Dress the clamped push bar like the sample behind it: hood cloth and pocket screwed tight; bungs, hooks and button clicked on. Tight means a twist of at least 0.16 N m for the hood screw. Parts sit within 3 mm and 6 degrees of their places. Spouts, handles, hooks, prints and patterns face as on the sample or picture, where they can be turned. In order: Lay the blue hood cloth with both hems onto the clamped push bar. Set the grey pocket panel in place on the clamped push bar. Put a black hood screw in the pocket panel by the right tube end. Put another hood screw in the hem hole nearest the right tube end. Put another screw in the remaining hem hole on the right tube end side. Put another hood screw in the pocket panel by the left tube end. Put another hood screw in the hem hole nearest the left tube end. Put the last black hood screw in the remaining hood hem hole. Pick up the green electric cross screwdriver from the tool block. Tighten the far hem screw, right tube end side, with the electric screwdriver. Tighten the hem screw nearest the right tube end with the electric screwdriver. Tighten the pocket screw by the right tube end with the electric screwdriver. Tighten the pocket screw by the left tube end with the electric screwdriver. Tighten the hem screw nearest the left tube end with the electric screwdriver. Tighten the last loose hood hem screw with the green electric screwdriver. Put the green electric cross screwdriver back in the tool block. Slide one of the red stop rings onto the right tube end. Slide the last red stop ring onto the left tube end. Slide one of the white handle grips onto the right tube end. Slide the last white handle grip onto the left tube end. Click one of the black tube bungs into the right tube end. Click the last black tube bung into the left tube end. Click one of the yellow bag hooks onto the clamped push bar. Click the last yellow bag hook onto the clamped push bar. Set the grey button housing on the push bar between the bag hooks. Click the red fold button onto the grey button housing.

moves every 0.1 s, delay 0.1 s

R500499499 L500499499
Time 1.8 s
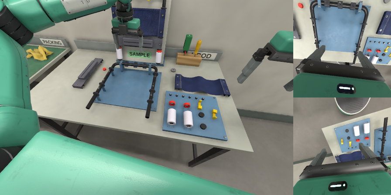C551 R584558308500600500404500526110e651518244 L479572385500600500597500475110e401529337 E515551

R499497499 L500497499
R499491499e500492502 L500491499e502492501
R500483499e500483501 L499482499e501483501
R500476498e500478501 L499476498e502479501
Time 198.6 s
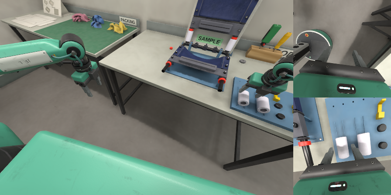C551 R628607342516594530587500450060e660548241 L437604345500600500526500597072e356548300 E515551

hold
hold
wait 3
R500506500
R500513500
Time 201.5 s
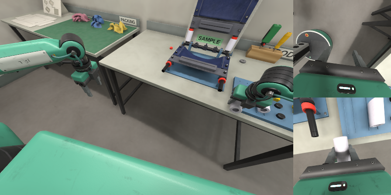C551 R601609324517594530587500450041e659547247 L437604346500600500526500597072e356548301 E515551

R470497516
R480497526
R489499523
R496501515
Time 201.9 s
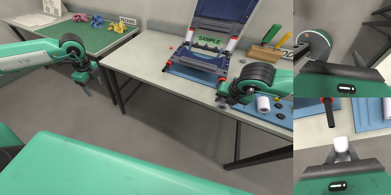C551 R589608331517594529587499450041e654545258 L437604345500600500526500597072e356548300 E515551

R500502508
R501502504
R501502502
R501501501
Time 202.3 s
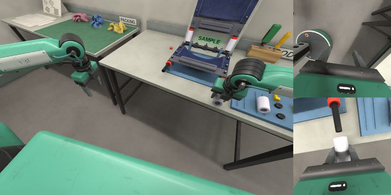C551 R588609336517594530587500450041e652545263 L437604345500600500526500597072e356548300 E515551

hold
hold
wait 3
R504499504
R507500509
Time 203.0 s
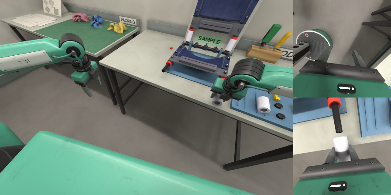C551 R589610336517594530587500450041e652546263 L437604345500600500526500597072e356548300 E515551

R507500511
R507499512
R511499518e498497504
R515500525
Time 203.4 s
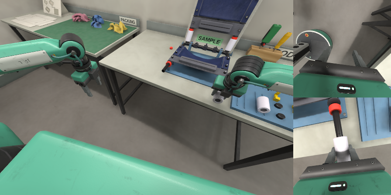C551 R592610342517594530587500450041e652545264 L437604346500600500526500597072e356548301 E515551

R517499527
R516499526
R513499520
R509499514
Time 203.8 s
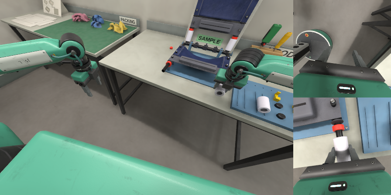C551 R599610354517594529587500450041e650546267 L437603345500600500526500597072e356548300 E515551

R505499507
hold
hold
hold
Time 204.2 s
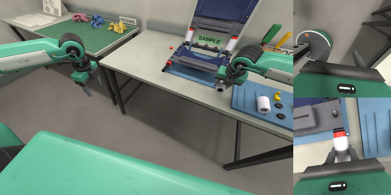C551 R600609357517594530587500450041e649546268 L437603345500600500526500597072e356548300 E515551

R501499499500500501500
R501499499500500501519
R500499499
hold
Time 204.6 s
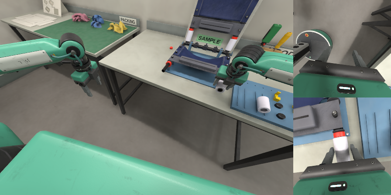C551 R601609357516594530587500450060e650546268 L437603345500600500526500597072e356548300 E515551

R500499499500500499500
R500499499
hold
hold
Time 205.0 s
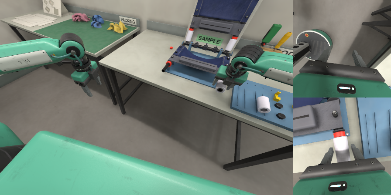C551 R601609357517594529587500450060e649546268 L437603345500600500526500597072e356548300 E515551

R498489496
R498478492
R507468488e505487488
R518466484e509486479
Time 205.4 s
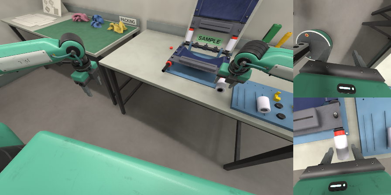C551 R601601354517594530587500450060e651543265 L437604345500600500526500597072e356548300 E515551

R531479480
R542496477
R546506477
R547509477
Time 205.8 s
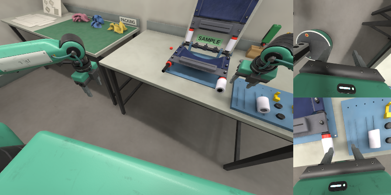C551 R615597347517594530587500450060e656543253 L437604345500600500526500597072e356548300 E515551

R546510476
R545510476500500500500e510509460
R541508478e507507465
R536507481500500500500e504506473
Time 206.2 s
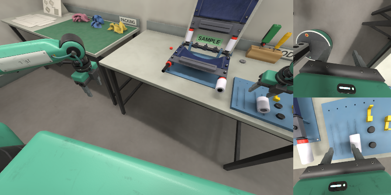C551 R636601337517594530587500450060e661548235 L437604345500600500526500597072e356548300 E515551

R527508486
R516507491
R507506496
R503506498
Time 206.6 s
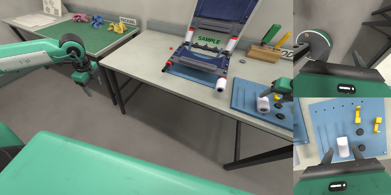C551 R646605332517594530587500451060e663551225 L437604346500600500526500597072e356548301 E515551

R501504499
hold
R499500499
hold
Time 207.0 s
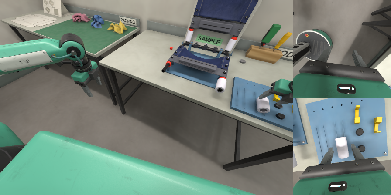C551 R647607332517594530587500450060e663551225 L437604346500600500526500597072e356548301 E515551

hold
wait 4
R499505501
R499512502
R500518501
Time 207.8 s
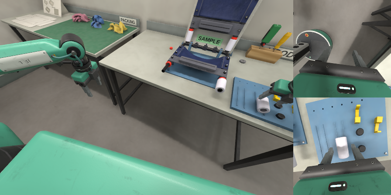C551 R646608332517594530587500450060e663551225 L437604346500600500526500597072e356548301 E515551

R500519500
R500516500
R500512499
R500506499
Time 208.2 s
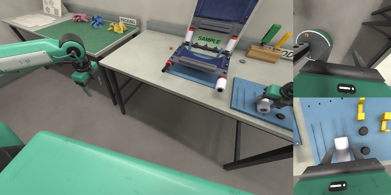C551 R646616333517594530587500451060e663553226 L437604346500600500526500597072e356548301 E515551

hold
hold
R500499499500500500474
hold
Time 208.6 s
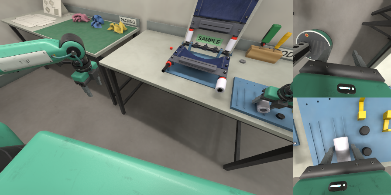C551 R646618333517594530587500451060e663554226 L437604346500600500526500597072e356548301 E515551

hold
hold
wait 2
R497488500500500500490
R491479500
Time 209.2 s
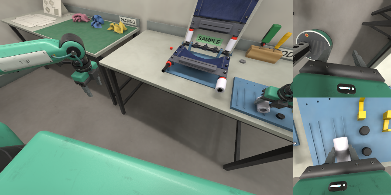C551 R646617332517594529587500450042e663553226 L437604346500600500526500597072e356548301 E515551

R475480499
R458486498e498493515
R450493496e497491519
R447497495
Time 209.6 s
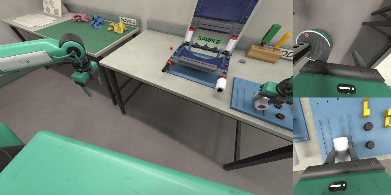C551 R636610332517594530587500450041e662551229 L437604346500600500526500597072e356548301 E515551

R447498494
R447498494
R446499493
R447498494e490493536
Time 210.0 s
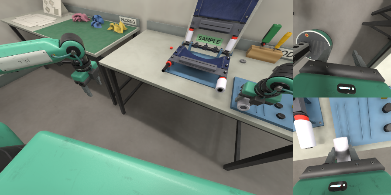C551 R609609330517594530587500450041e660548244 L437603346500600500526500597072e356548301 E515551

R447498494501500500500e487492539
R447498495e483491542
R447499498
R447498503
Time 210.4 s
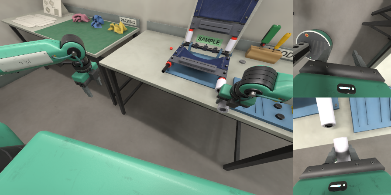C551 R586609327517594530587500450041e652545262 L437604345500600500526500597072e356548301 E515551

R449498512
R452498519e465495550
R454498526e463495547
R458498531e462498542
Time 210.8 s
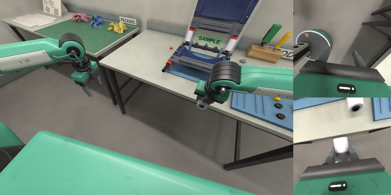C551 R566609332517594530587500450041e642543279 L437604345500600500526500597072e356548300 E515551

R460498534e463500537
R462497535e462501533
R462497535e462502530
R462498535e460503528
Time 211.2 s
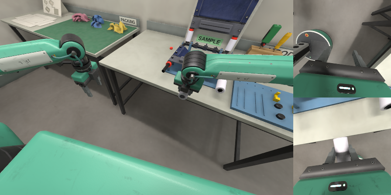C551 R547608347517594529587500450041e624542296 L437604345500600500526500597072e356548300 E515551

R462498535e458503526
R463498535e457503523
R466497532
R470498529
